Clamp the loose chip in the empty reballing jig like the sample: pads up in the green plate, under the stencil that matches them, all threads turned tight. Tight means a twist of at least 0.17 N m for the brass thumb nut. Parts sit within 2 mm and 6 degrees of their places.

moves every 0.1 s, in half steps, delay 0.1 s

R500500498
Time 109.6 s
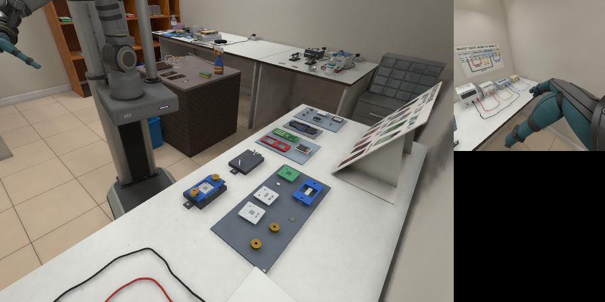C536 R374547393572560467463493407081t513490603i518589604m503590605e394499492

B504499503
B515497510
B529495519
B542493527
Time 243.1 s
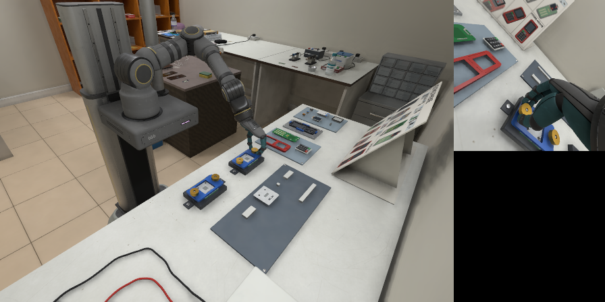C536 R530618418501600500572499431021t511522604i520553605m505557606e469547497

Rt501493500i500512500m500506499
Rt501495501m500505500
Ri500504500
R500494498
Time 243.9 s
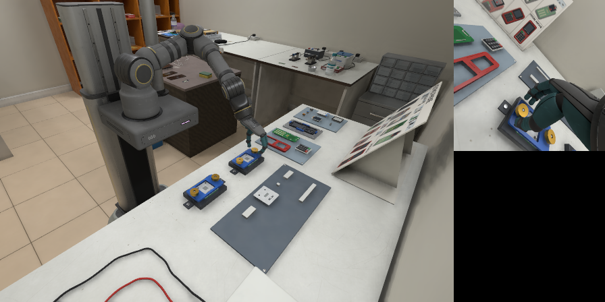C536 R529615417500600500572500430037t512515605i520565605m505564605e469546496

R441492434e519488473
R443500435e524496470
R451508444e523504474
R463518457
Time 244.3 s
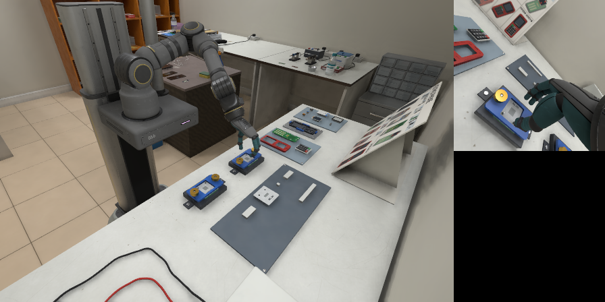C536 R520613407500600500572500430037t512515605i520565605m505564605e471543492

R478526474
R492528486
R507518485
R518510481
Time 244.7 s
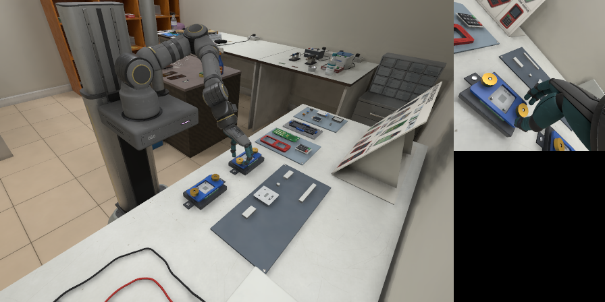C536 R516617402500600500572500430037t512515605i520565605m505564605e474544489

R525502486
R527500495
R527500497
R526500491t503508500
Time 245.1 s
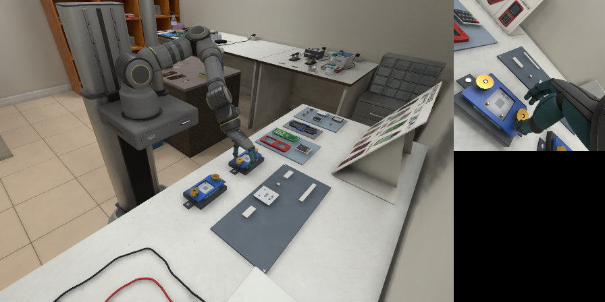C536 R519618400500600500572500430044t510508605i520565605m505564605e477545486

R522500482t505512499
R517500477t506516499
R505500472t504521499
R493498470t500524498
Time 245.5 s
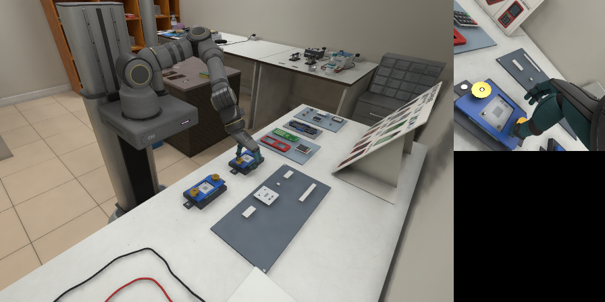C536 R522618399500600500572500431051t515501604i520565605m505564605e478546484

R481498472t496525498
R471498478t493521498
R467500490t489512498
R476500508t490502500e494502513
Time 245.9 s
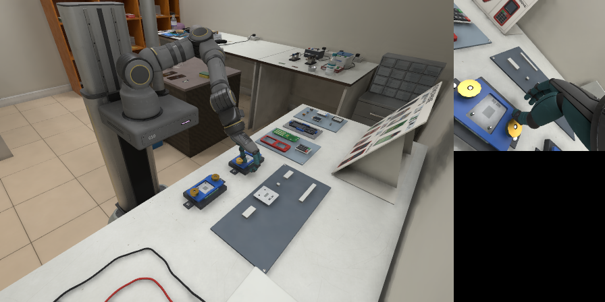C536 R519618394500600500571500430025t519527602i520565605m505564605e479545482

R485500517500500500500t494491502
R492500521t496487503
R500500522t499482503
R510500522t501482502
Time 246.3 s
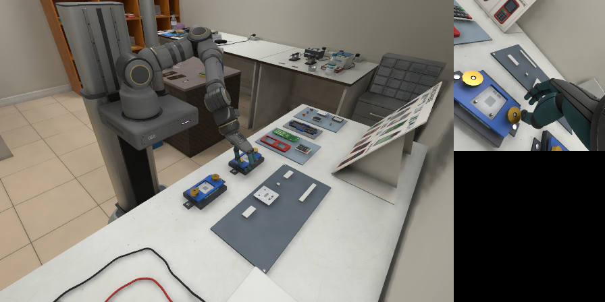C536 R517618397500600500571500430025t509527602i520565605m505564605e477545485

R518502522t505480503
R523502518t508479503
R526502511t510480502
R526502503t517482502
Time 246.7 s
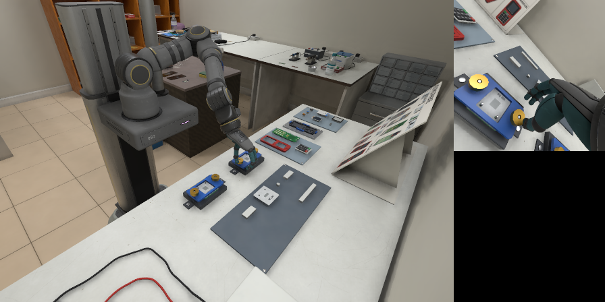C536 R519618398500600499572500430035t499517603i520565605m505564605e477545485

R523502494t522489502
R517502487t523497502
R509502483t525505502
R501502484t525511501
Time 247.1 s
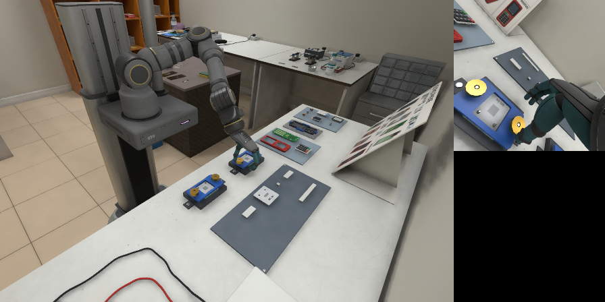C536 R521618396499600500572500431055t503497603i520565605m505564605e479546483

R492502486t525516500
R487502494t522520499
R487500502t518522498
R490500510t514523497e491500517
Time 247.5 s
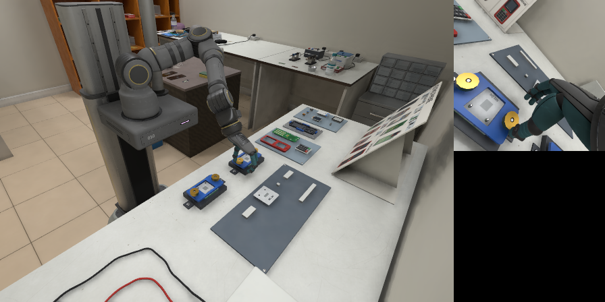C536 R518618394500600500572500431051t516501604i520565605m505564605e479545482

R495500517t511523497e490504521
R500500522t510522497
R510500524t509519497
R516500525t508517497
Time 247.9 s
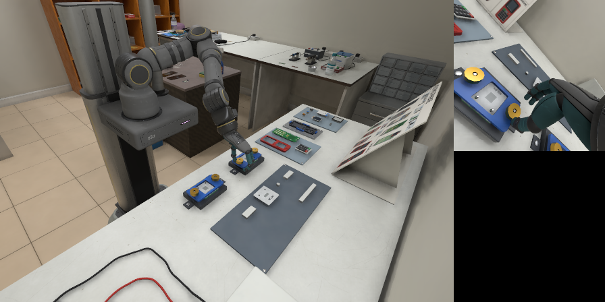C536 R516618397500600500572500431038t517513604i520565605m505564605e477545485

R510500524t509515497
R500500522t511514498
R497500518t511513498
R498500512502494500500
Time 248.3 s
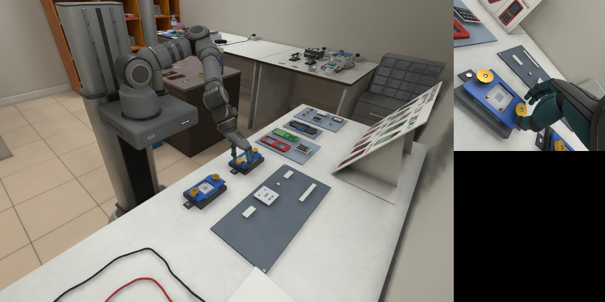C536 R516618400500600500572500431034t515518604i520565605m505564605e476545487

R497500504502460500500t503505499
R498498500500424500500t498500500
R499498496500398500500t495495501e541510430
R501498496500388498500t492492502
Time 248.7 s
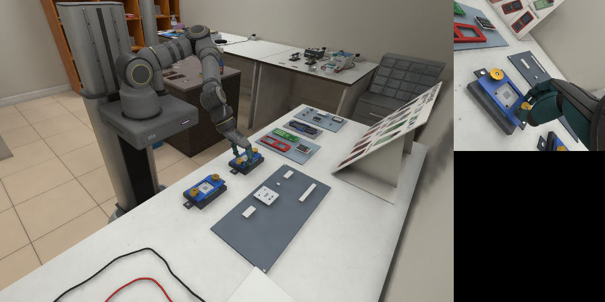C536 R515618402499600501584501447025t524527603i520565605m505564605e477545485

R501498496500386498500t491490502e544518406
R498498498502396498500t493492501
R496498497502428498500
hold
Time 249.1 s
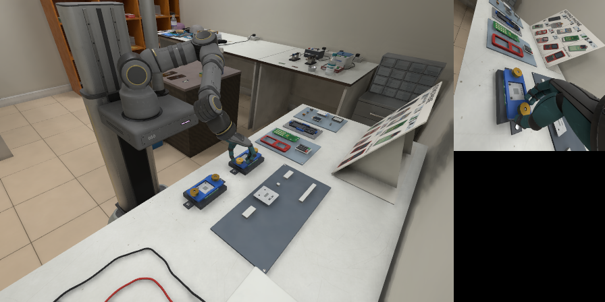C536 R516618402499600499599501510035t515517605i520565605m505564605e484547470

hold
hold
Rt500501500m500499500
Rt500506500i500496500m500495500
hold
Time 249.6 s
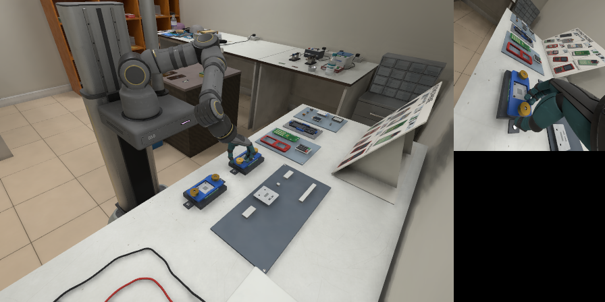C536 R515618402500600500597500526036t513515605i520564605m505564605e485548466

Ri500496500m500495500
Rt499504500i500496500m500495500
Rt499504500i500496500m500495500
Rt500504500i500496500m500495500
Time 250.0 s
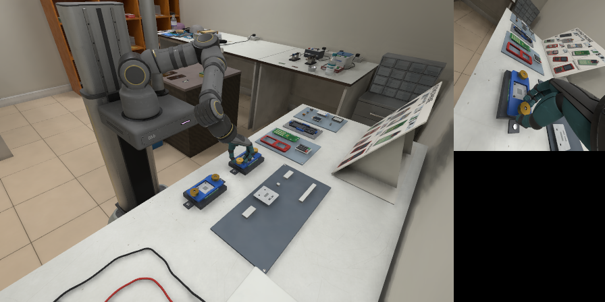C536 R515618402500600500597500526024t513522605i520559605m505557605e485548466

Rt500504500i500496500m500495500
Rt500499500i500496501m500500499
Ri500496500m500500499
Rt501507498i499499499m500496498
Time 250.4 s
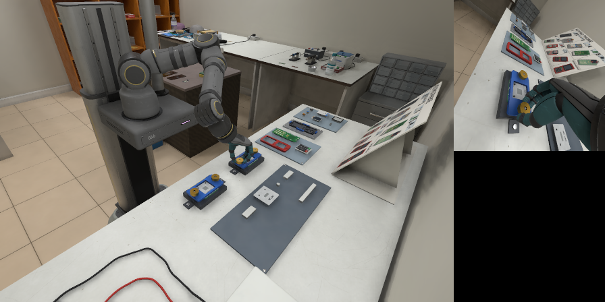C536 R515618402500600500597500526021t512522605i521555606m505555606e485548466

Rt501513497i499496498m500493498
Rt501515496i499495498m500492498
R500500500500508500500
R500500500500522500500
R500498502500536500500e490496533
R500500502500548500500t503513496m500492497
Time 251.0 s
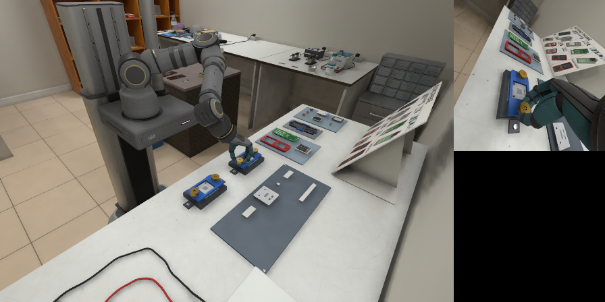C536 R515618402500600500598500521018t511524604i520554605m505554605e485547467

R500500500500556500500t504515496i499495499
R498500500500558500500t505517495i499495499m499490496
R498498498500546500500t505518494i499495498m499489495e484500544
R498498498500528500500
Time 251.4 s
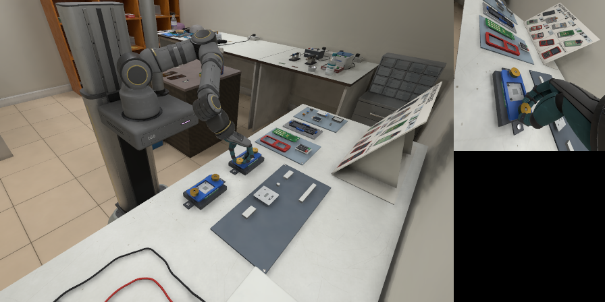C536 R515618402500600500599500490017t511524604i520553605m506555606e482546475

Ri499496499m499487495
hold
hold
R499500496500502500500
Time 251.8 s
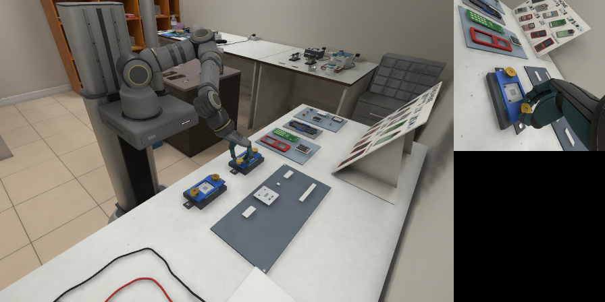C536 R515618402500600500598500478017t510525604i521553605m505555606e481546478

R499500496500514500500
R501500496500526500500
R501498496500538500500
R501498496500540500500t507517495i498495498
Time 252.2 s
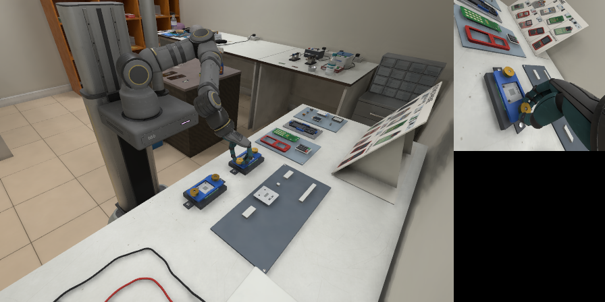C536 R515618402500600500596500471016t510525604i521553605m505554606e480546480

R499498496500530500500
hold
hold
hold
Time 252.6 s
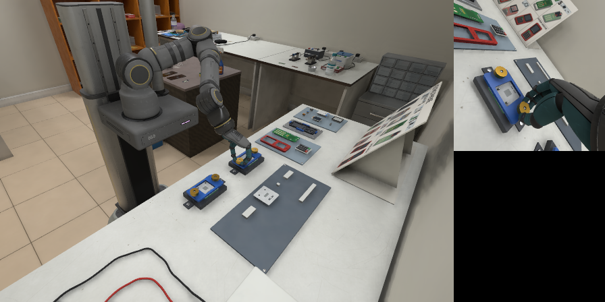C536 R515618402500600500589500454016t511525604i520554605m505552605e478545483

R502500502500514500500
R502500502500528500500
R502498502500540500500
R502498500500542500500t509518494i499493498m500491495
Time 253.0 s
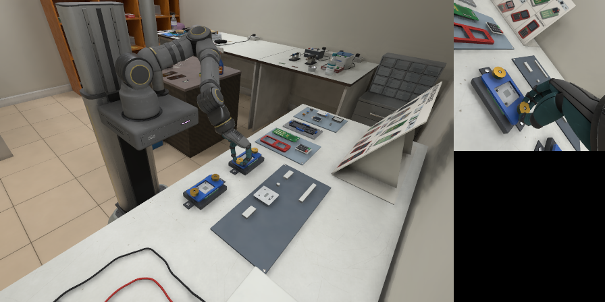C536 R515618402500600500586500448016t510525604i520554605m505552605e477545485

R502498500500530500500e488504520
hold
hold
Rt512518494
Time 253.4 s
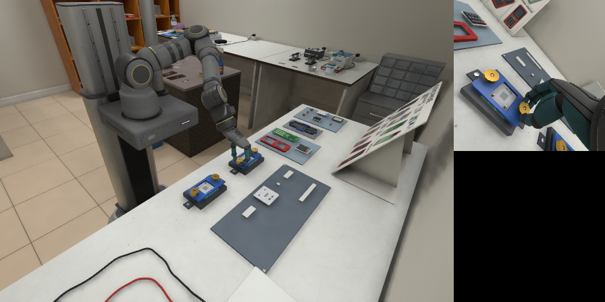C536 R515618401500600500574500433015t508525604i521553605m505553605e475545488

hold
R502498502500504500500
R504500503500514500500
R503500505502528500500t513518494m499490496
R505500505502538500500
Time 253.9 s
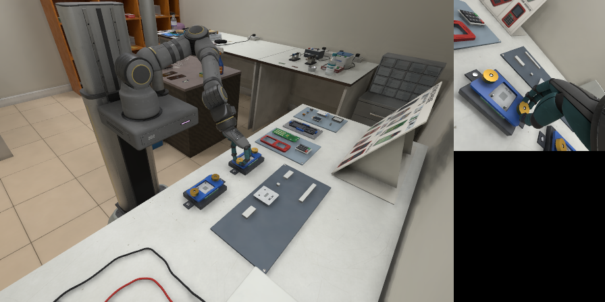C536 R515618401500600500571500429015t509525604i521554605m505552604e474545489

R505500505500540500500
R506498503500530500500
R500500500500498500500e500500500
hold
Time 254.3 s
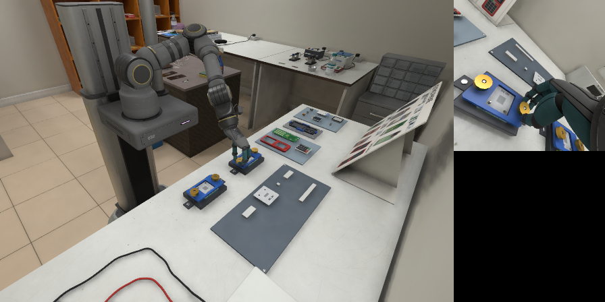C536 R515618402499600500556500417014t507526604i521554605m504551604e473544490

Ri497492497m500492496
hold
Ri498490497m500495498
R500500500500500500500
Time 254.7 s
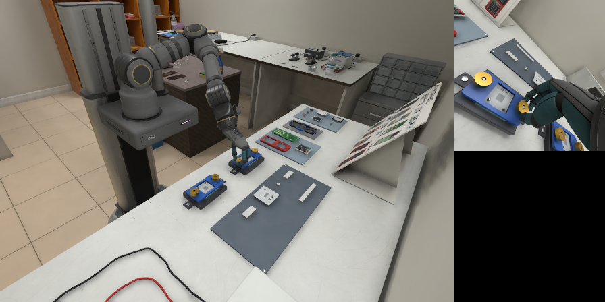C536 R514618401499600500560500420013t510526604i520555605m504549603e474544490

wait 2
R504500501
hold
Rt505508498i499495499m500499500
Rt499500500i500501500m500501500
Rt500499500
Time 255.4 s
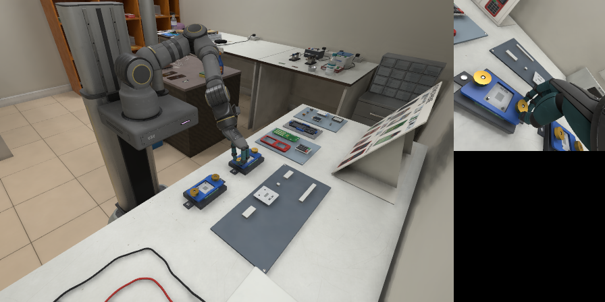C536 R514618401499600499560500420012t511527604i520555605m504547603e474544490

Rt501499500i500502500m500502500
Rt502498500i500502500m500502500
Rt502498500i500503500m500503500
Rt503491500i500508500m500513501
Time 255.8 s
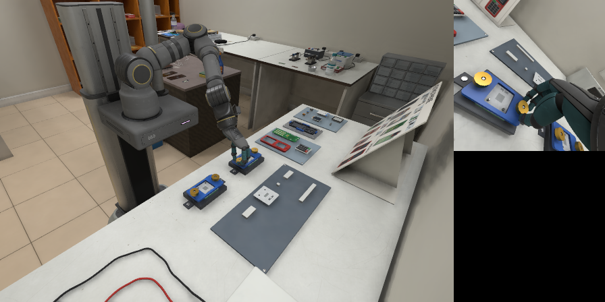C536 R514618401499600500560500420017t510524604i520558605m504549603e474544490

Rt503489500m501517501
Ri500504500m501512501
Rt501497500m501504501
Ri500499500
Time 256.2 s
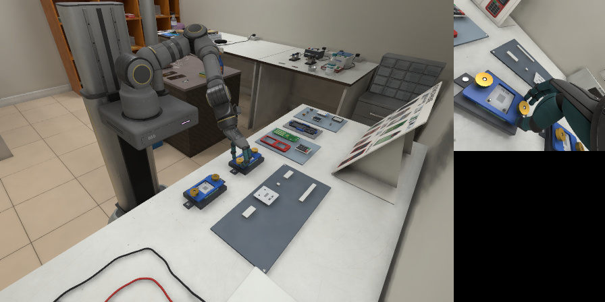C536 R515618401499600500560500420039t513513604i520565605m505565605e474544490

Rt500501500
R502500500
R507500505
R509500508502482498500
R507500505502446498500
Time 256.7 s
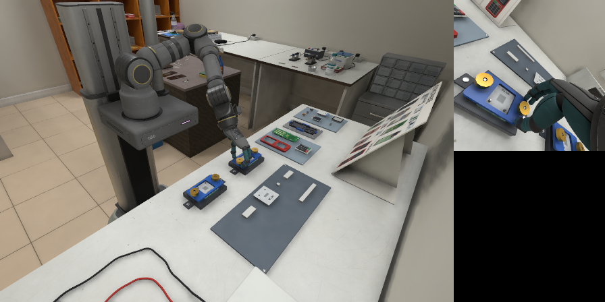C536 R515618402499600500560500420038t513514604i520564605m505564605e473544490

R502498500502416498500e530506457
R501498496500398500500
R501498496500392498500
R501498496500392498500e544512415
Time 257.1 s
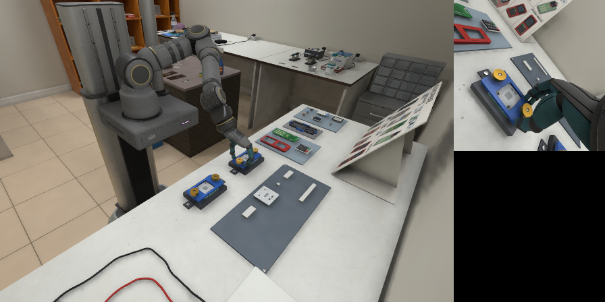C536 R516618403499600500591501459038t513514604i520564605m505564605e479545481

R499498496500412498500
R498498498500446498500
hold
hold
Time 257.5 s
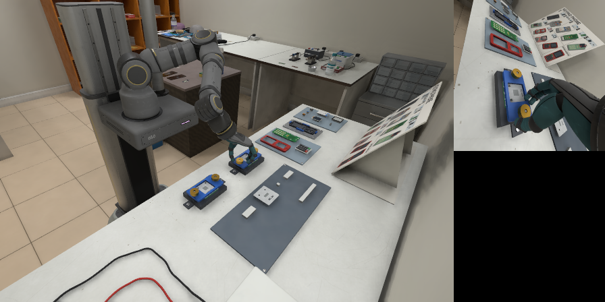C536 R516618402500600500600500503038t513514604i520564605m505564605e483546472

hold
hold
Rt500505500i500495500m500495500
hold
Ri500495500m500495500
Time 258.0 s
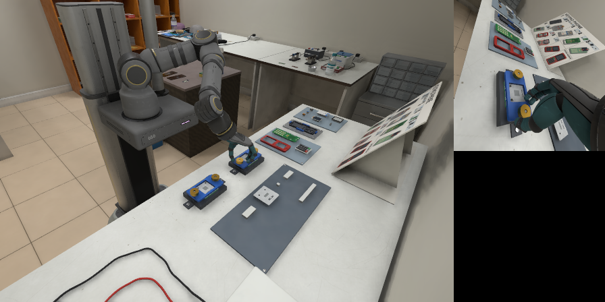C536 R516618403500600500600500506036t513515604i520563605m505563605e484546471

Rt500504500i500495500m500495500
Ri500495500m500495500
Rt500504500i500495500m500495500
Rt499499500i500495500m500495500
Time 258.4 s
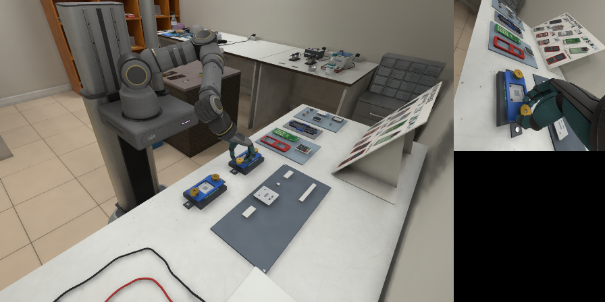C536 R516618403500600500600500506024t513520604i520555605m505556605e484546471

Ri500495500m500495500
Ri499495500m500495500
Rt500499500i499495500m500499500
Ri500495500m500500499
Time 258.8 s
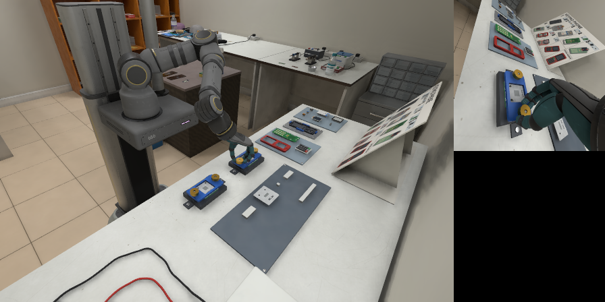C536 R516618403500600500600500506020t513518605i520550605m505552606e484546471

Rt500505499i500498499m500497498
Rt501511498i499496498m500493498
Rt501514497i498495497m499492497
R498500498500506500500
R498500500500520500500i499494498m499492497
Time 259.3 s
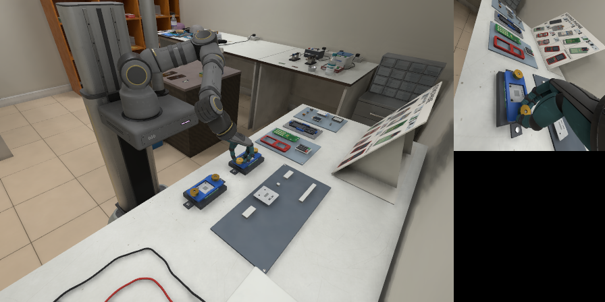C536 R516618403500600500600500506017t513520604i520548605m506551605e484546471

R498498500500536500500
R498498500500548500500e482496541
R498498500500554500500t502513497m500491496
R498500498500558500500t504515496i499494498m500490495
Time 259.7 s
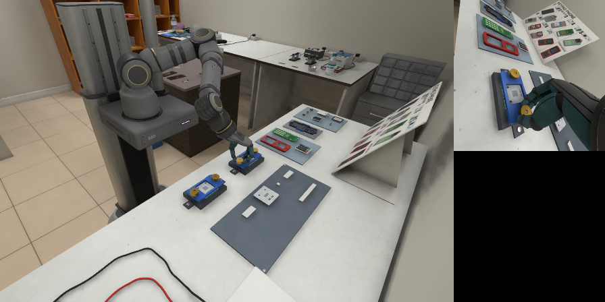C536 R516618403500600500599500488016t511521604i520547605m505551606e482545476

R496498497500548500500t505517496m499488495
R496498497500530500500t507517496m499487494
Rm499486494
Rm499486494
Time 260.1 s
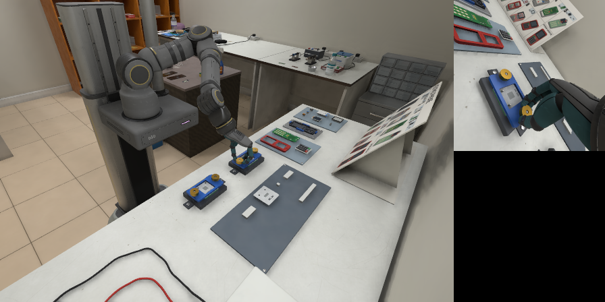C536 R517618403500600500592500461015t508522604i520546605m506553606e478544482

R498500498500500500500t509517496i498495498
hold
Rt510517495m498485493
hold
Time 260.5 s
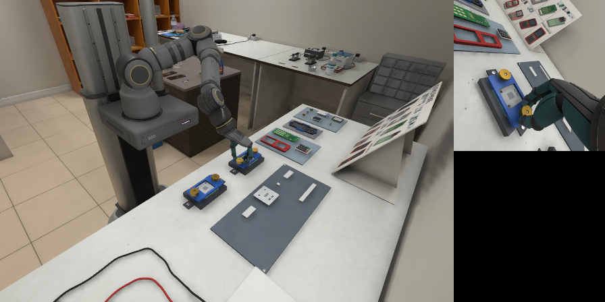C536 R517618403500600500592500460016t508522604i520546605m506553606e478544483

hold
R497498495500510500500
R495498493500518500500t500512497m499485493
R493498493500526500500
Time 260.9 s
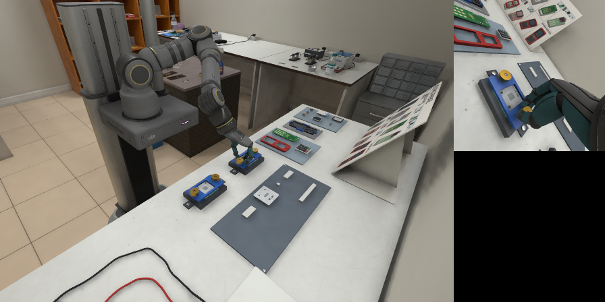C536 R517618403500600500591500459010t517526603i519544604m505552606e478544483

R493498493500532500500
R492498490500534502500t498511496i500498499m500486493
R490500490500532502500t496509497i500497499m500489496
R490498490498524502500m500489495
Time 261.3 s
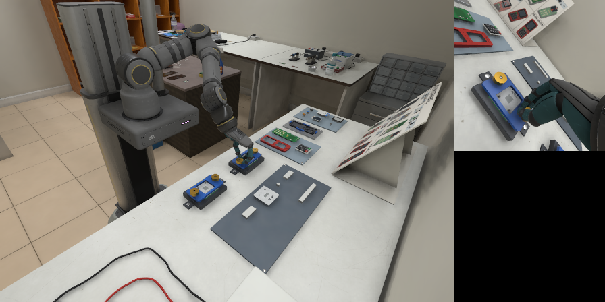C536 R517618403501600501583500445004t519530603i519543603m505552606e476543486

hold
Rt496508497i499498499
R491500492
hold
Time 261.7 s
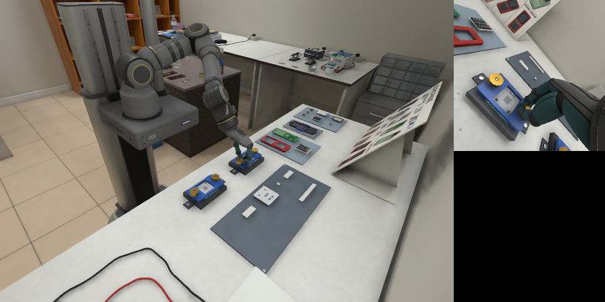C536 R517618403501600500577500437005t518530603i519542603m507553606e475543487

R498498498500500500500
hold
Rt497510497i499497499m498486495
Ri499496499
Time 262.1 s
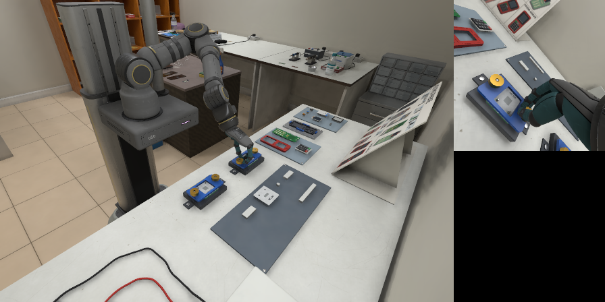C536 R518618403501600500577499437003t517531603i518541603m506551606e475543487

R498500498500500500500m498486495
Rt497511496i500495499m498485494
hold
hold
R494500497
